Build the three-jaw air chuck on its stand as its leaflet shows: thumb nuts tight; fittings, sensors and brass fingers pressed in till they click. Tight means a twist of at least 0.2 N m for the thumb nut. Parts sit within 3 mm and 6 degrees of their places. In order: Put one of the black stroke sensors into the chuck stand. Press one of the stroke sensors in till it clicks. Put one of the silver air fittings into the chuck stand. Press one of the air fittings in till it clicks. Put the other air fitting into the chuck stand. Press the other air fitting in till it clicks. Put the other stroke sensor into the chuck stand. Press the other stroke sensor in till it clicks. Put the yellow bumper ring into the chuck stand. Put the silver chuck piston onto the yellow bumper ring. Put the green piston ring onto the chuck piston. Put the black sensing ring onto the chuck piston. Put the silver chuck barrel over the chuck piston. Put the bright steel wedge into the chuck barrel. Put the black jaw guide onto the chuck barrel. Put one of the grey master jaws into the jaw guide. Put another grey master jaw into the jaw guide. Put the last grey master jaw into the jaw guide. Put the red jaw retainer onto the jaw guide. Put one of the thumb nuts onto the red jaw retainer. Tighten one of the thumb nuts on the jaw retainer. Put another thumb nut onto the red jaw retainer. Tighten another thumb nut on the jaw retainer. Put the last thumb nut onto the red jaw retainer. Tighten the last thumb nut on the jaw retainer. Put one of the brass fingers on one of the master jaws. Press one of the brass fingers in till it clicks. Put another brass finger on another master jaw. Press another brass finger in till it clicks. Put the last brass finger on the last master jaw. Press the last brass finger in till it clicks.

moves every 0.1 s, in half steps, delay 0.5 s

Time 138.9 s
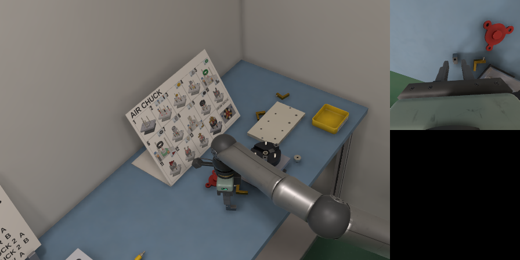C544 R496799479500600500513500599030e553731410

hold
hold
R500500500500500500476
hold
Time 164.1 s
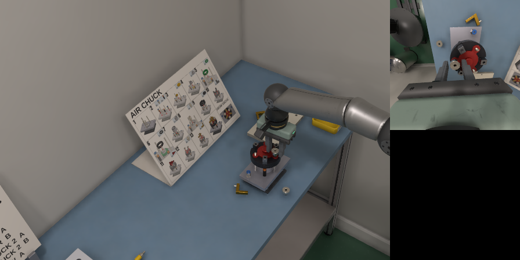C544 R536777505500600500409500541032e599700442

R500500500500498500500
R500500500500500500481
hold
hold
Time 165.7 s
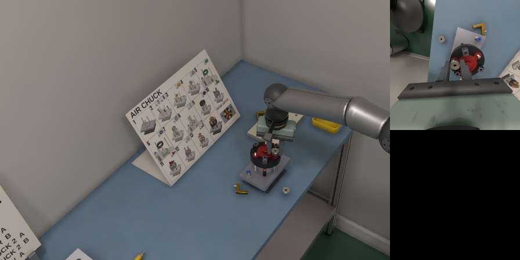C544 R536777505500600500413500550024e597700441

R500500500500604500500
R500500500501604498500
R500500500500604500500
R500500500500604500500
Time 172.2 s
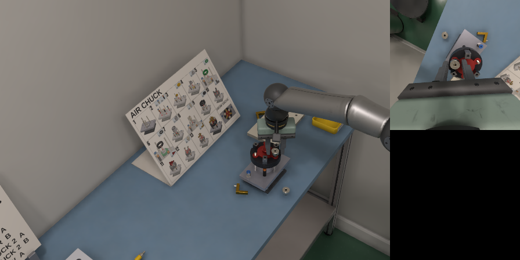C544 R536777505500600500401500484033e600700444

hold
hold
hold
R500500500500526500500
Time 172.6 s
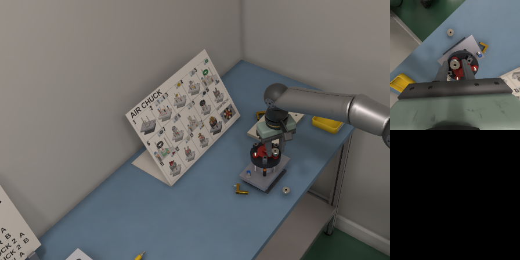C544 R536777505500600500405500468033e601700444

R500500500500568500500
R500500500500594500500
R500500500500602500500
R500500500500604500500e483500482
R500500500500604500500
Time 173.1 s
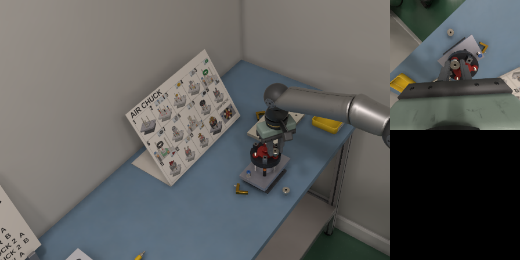C544 R536777505500600500405500470024e601700444

R500500500500604500500
R500500500502606501500
R500500500502606501500
R500500500500604500500
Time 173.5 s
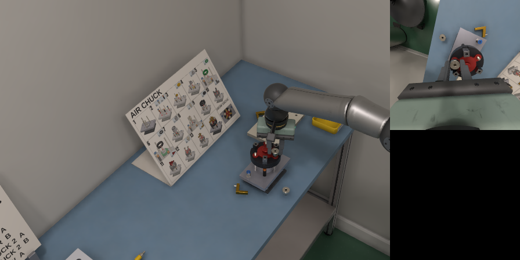C544 R536777505500600500408500540024e597700441

R500500500500604500500
R500500500500604500500
R500500500500604500500e480504483
R500500500500604500500
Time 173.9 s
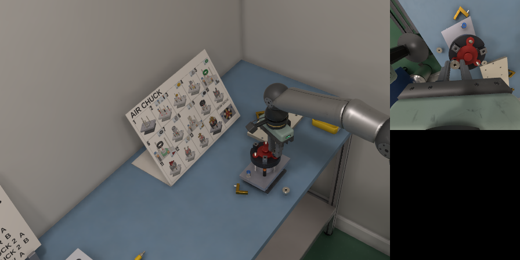C544 R536777505500600500467500594024e595700438

R500500500500604500500
R500500500500604500500
R500500500500604500500
R500500500500604500500
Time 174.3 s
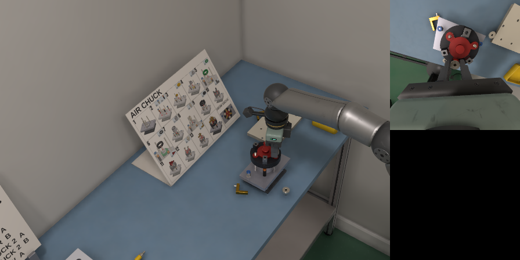C544 R536777505500600500545500589024e591701435

R500498500500604500500
R500498500502604501500
R500498500502604501500e477508481
R500498500500604500500
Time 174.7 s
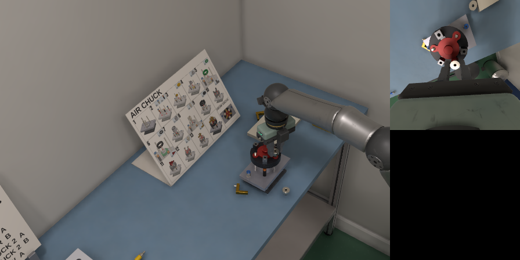C544 R536777505500600500596500529024e587702432

R500498500500604500500
R500498500500604500500
R500498500500604500500
R500498500500604500500
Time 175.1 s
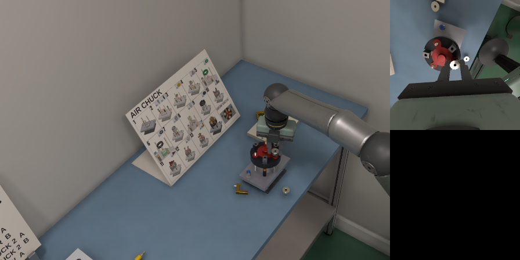C544 R536777505500600500587500451024e583703429

R500498500500604500500
R500498500500604500500e471518482
R500498500501580498500
R500498500501536498500
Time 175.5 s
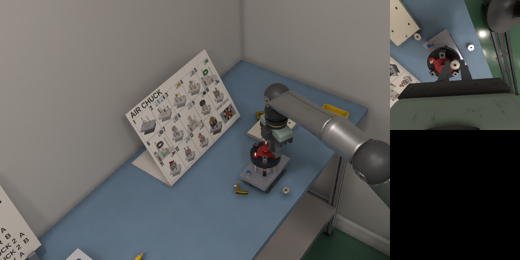C544 R536777505500600500525500403024e579706426

hold
hold
R500498500500500500510
R500498500500500500509
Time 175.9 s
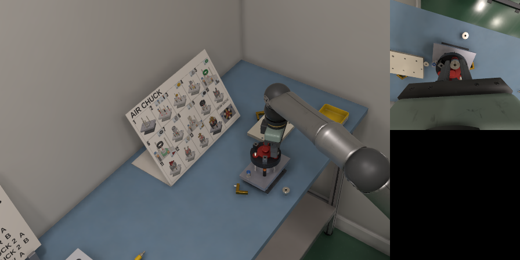C544 R536777505500600500449500414024e573709423

hold
hold
R500502500500492500500
R500502500500456500500
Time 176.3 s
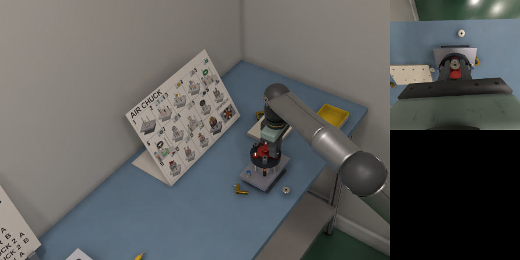C544 R536777505500600500442500418024e573709423

R500500500500416500500
R500498500500398500500
R500500500500396500500
R500500500500396500500
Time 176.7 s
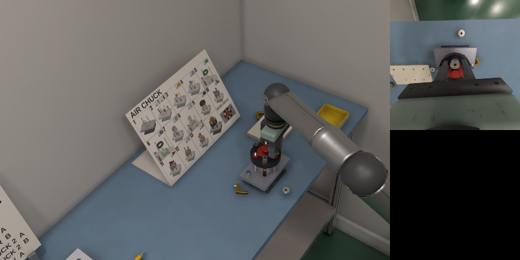C544 R536777505500600500443500418033e573709423

R500500500500396500500
R500498500500396500500
R500500500500396500500e517494511
R500500500500396500500
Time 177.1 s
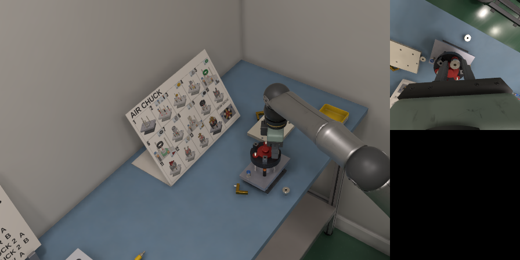C544 R536777505500600500503500400032e578706426

R500500500498396499500
R502498501500396500500
R500500500500396500500
R500500500500398500500
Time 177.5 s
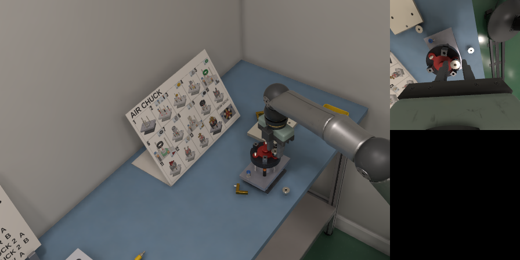C544 R536777505500600501574500433032e583703429

R500500500500396500500
R501500498500396500500
R500500500500396500500
R499500502501396498500e508498510
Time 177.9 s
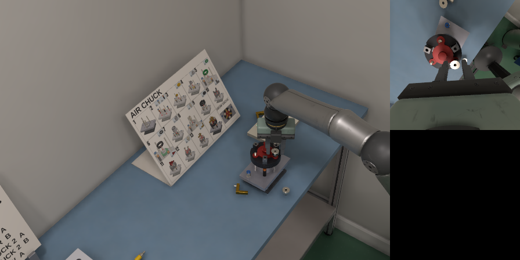C544 R536777505500600501600500508032e588702432

R500500500501396498500
R498500499498396499500
R502500501498396499500
R500500500500396500500
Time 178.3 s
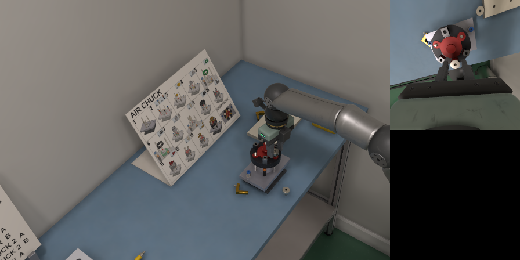C544 R536777505500600500564500577032e592700435

R500500500500396500500
R500500500500396500500
R500500500500396500500
R500498500500398500500
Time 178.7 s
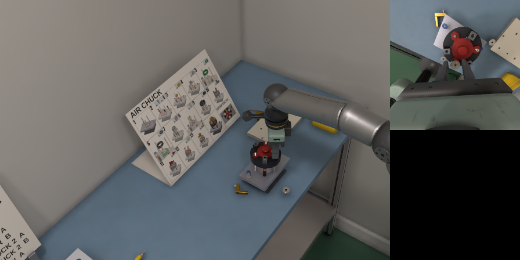C544 R536777505500600500488500599032e594700438

R500500500500398500500e509500508
R500500500500396500500
R498500499500402500500
R502500501500440500500
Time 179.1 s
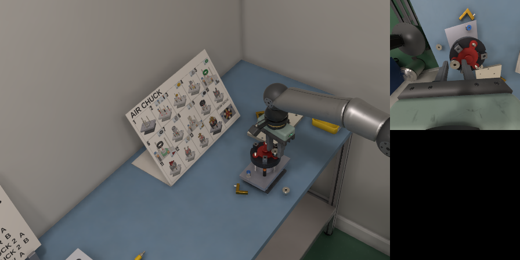C544 R536777505500600500420500560032e598700441

hold
R498500499500498500500
R500500500500500500480
R500500500
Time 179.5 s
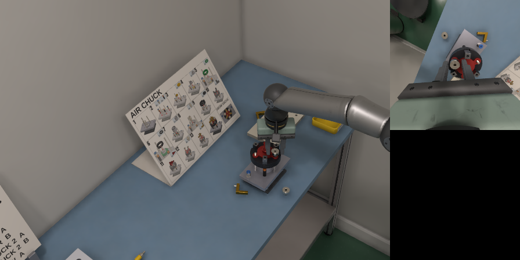C544 R536777505500600501401500485032e600700444

hold
hold
R500500500500508500500
R500500500500544500500
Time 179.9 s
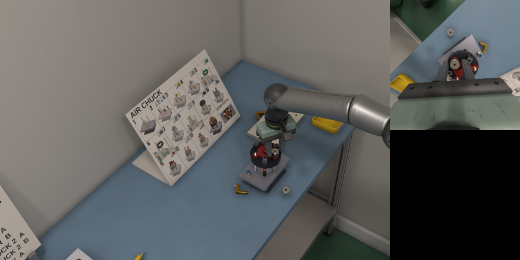C544 R536777505500600501405500468030e601700444

R500500500499584502500
R500500500499602502500
R500500500500604500500
R500500500500604500500
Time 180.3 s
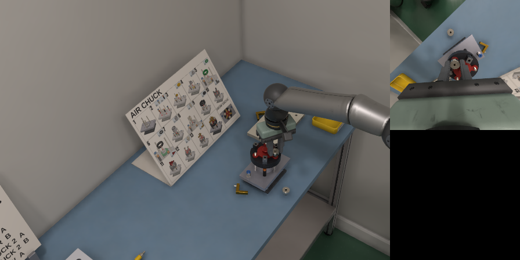C544 R536777505500600501405501470023e601700444

R500500500500604500500
R500500500500604500500e481500481
R500500500500606500500
R500500500500604500500
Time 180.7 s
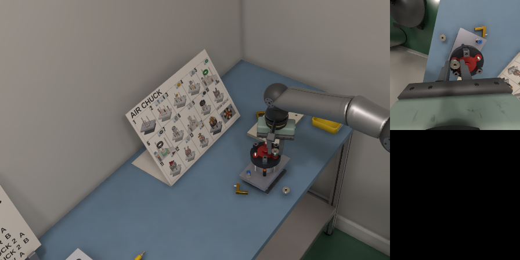C544 R536777505500600500409500540023e598700442

R500500500500604500500
R500500500501604498500
R500500500501604498500
R500500500500604500500
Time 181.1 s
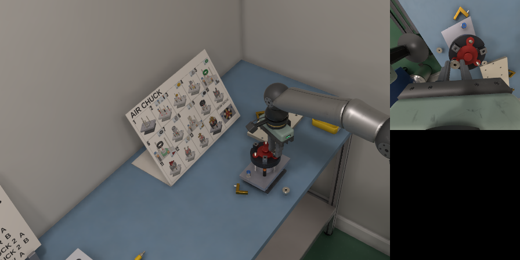C544 R536777505500600500466500594023e595700438

R500500500502604501500
R500500500502604501500
R500500500500604500500e478506482
R500498500500604500500
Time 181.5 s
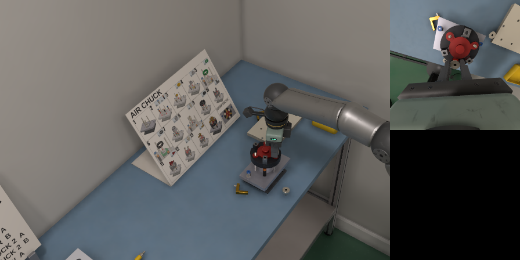C544 R536777505500600500545500589023e592701436

R500498500500604500500
R500498500500604500500
R500498500500604500500
R500498500500604500500
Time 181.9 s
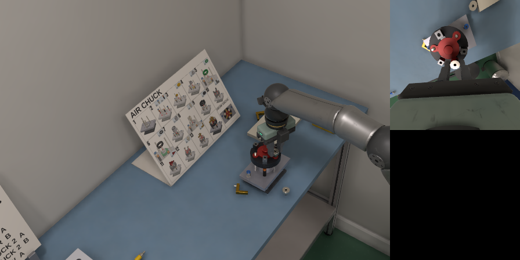C544 R536777505500600500596500530023e588701432

R500498500500604500500
R500498500500604500500
R500498500500604500500e474514481
R500498500500604500500
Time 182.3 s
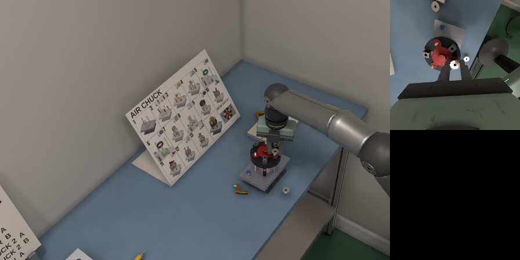C544 R536777505500600500587500451023e584703430

R500498500500604500500
R500498500500604500500
R500498500501596498500
R500498500501560498500
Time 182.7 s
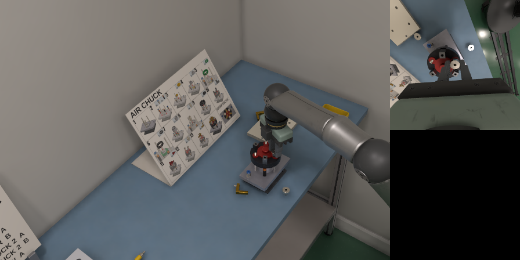C544 R536777505500600500525500403023e579705426

hold
hold
hold
R500498500500500500510
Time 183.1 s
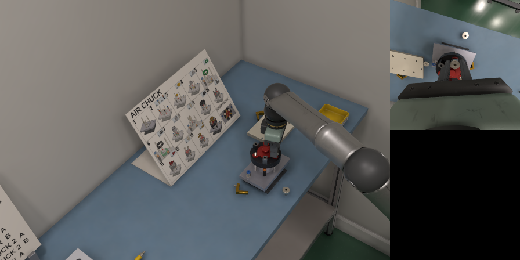C544 R536777505500600500449500414023e574709423

R500498500500500500509
hold
hold
R500500500500476500500
R500500500500434500500
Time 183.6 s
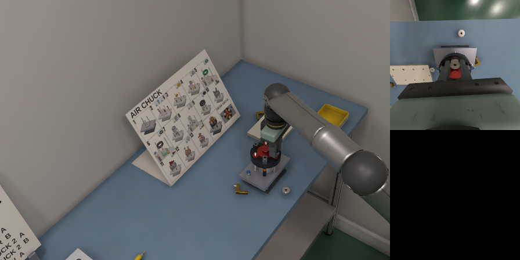C544 R536777505500600500442500418023e574709423

R500500500500404500500
R500500500500396500500e520488510
R500500500500396500500
R500502500500396500500
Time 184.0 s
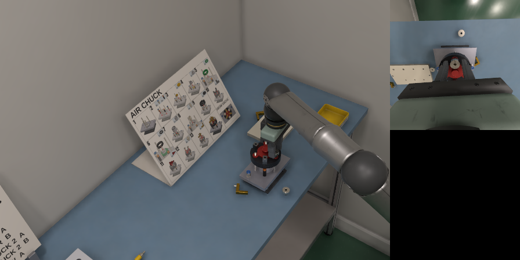C544 R536777505500600500444500417032e574708423

R500500500500396500500
R500500500500396500500
R500500500500396500500
R500500500500396500500
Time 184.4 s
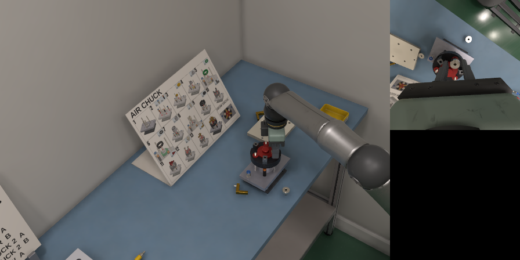C544 R536777505500600500513500401032e579706426

R500500500500396500500
R500498500498396499500
R500500500498396499500e511496512
R500500500500396500500
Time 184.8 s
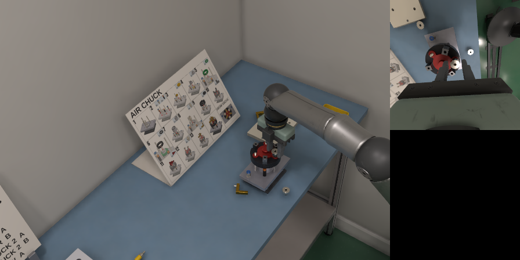C544 R536777505500600500580500441032e584703429

R501500498500396500500
R502500501500396500500
R499500502500396500500
R498500499500396500500
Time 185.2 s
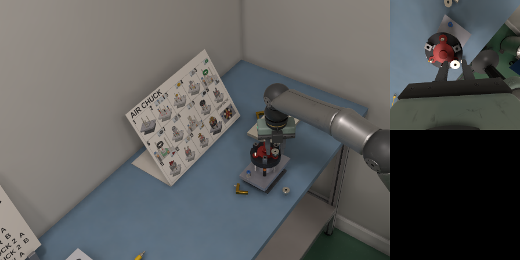C544 R536777505500600500598500517032e588701433

R500500500500396500500
R500500500500396500500
R500500500500396500500e509500508
R500500500500396500500
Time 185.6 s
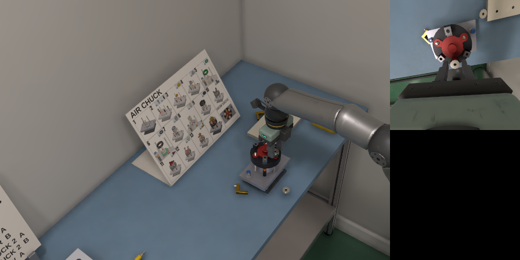C544 R536777505500600500556500583032e592700436

R500500500500396500500
R500498500500396500500
R500500500500396500500
R500500500500396500500
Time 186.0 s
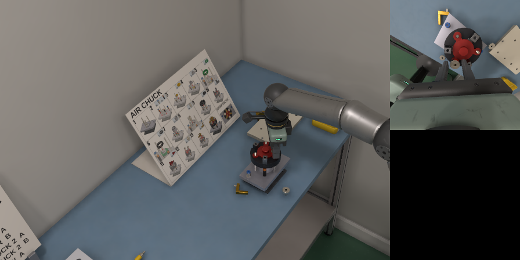C544 R536777505500600500478500598032e595700439

R500500500500396500500
R500500500500396500500
R500500500500420500500
R500500500500464500500
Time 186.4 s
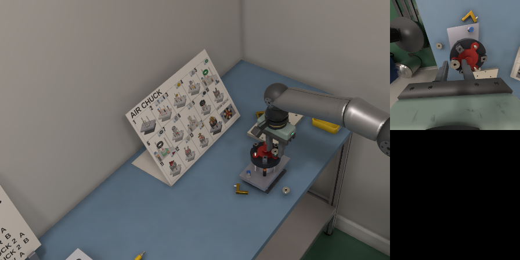C544 R536777505500600500414500552032e598700442

R500500500500492500500
hold
R500500500500500500481
hold
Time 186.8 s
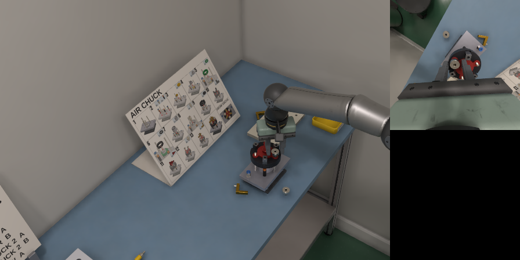C544 R536777505500600500403500476032e601700445

hold
hold
R500500500500526500500
R500500500500568500500
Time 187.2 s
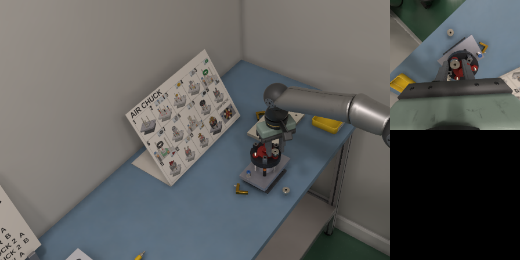C544 R536777505500600500405500468030e601700445

R500500500502594501500e483498482
R500500500502602501500
R500500500500604500500
R500500500500604500500
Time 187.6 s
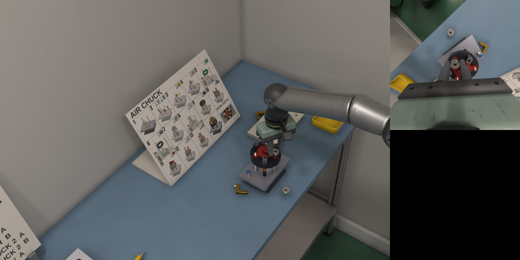C544 R536777505500600500403500475024e601700444

R500500500500602500500
R500500500500604500500
R500500500500604500500
R500500500500604500500
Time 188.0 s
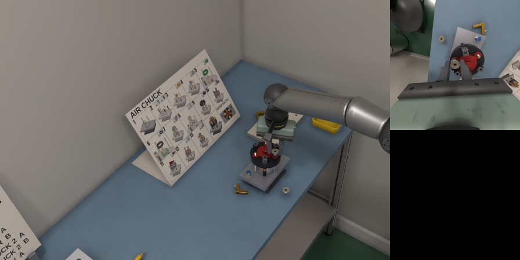C544 R536777505500600500413500549024e597700441

R500500500500602500500
R500500500502602501500e481502481
R500500500502604501500
R500500500500604500500
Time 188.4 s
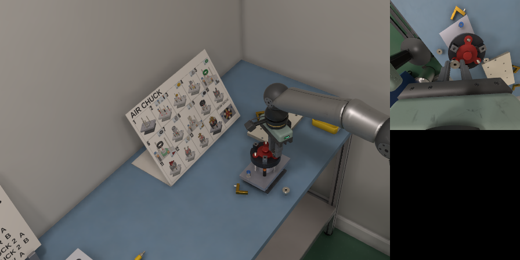C544 R536777505500600500475500597024e595700439

R500500500500604500500
R500500500500604500500
R500500500500604500500
R500500500500604500500
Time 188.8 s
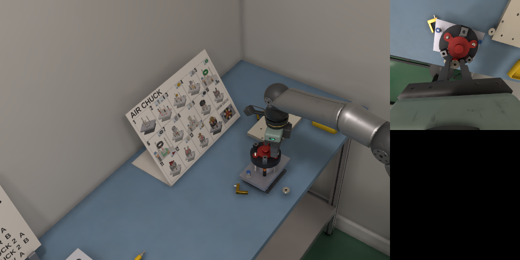C544 R536777505500600500552500585024e591700435

R500500500500602500500
R500500500500602500500e477510483
R500500500500598500500
R500498500500586500500
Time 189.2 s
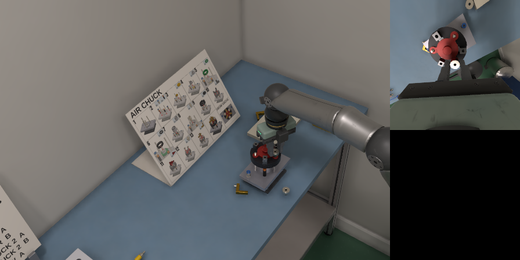C544 R536777505500600500598500521024e588701432

R500500500500576500500
R500500500500574500500
R500500500500572500500
R500500500500572500500
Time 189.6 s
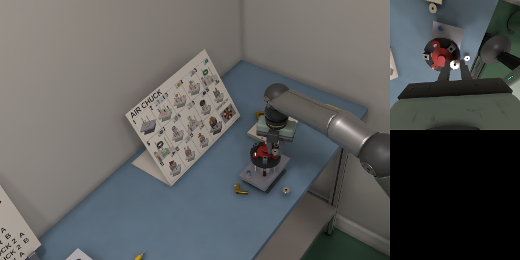C544 R536777505500600500585500447024e584703429

R500500500500574500500
R500500500500574500500
R500500500500574500500e478512486
R500500500500572500500
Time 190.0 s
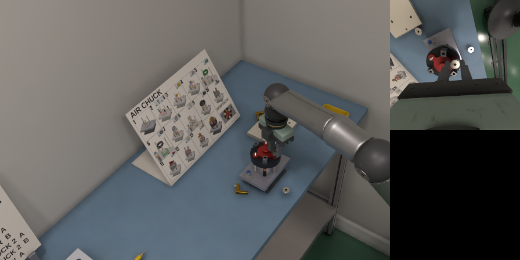C544 R536777505500600500544500410024e581705427

R500500500500556500500
R500500500500528500500
hold
hold
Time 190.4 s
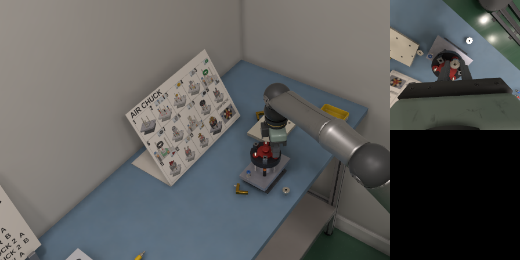C544 R536777505500600500489500401025e577707425

hold
hold
R500502500
hold
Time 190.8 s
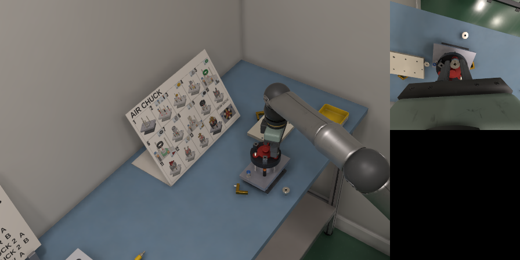C544 R536777505500600500464500407024e575708424

hold
R500502500500526500500
R500502500500550500500
R500502500500536500500
R500502500500514500500
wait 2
R500502500500502500510
hold
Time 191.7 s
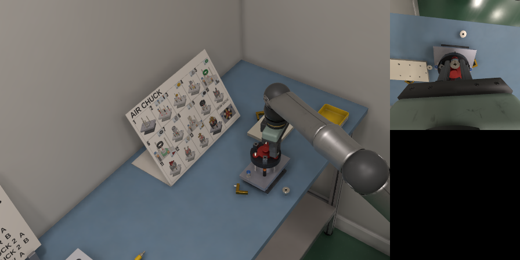C544 R536777505500600500445500416024e574709423

hold
hold
R500488500500498500500
R501468498500492500500
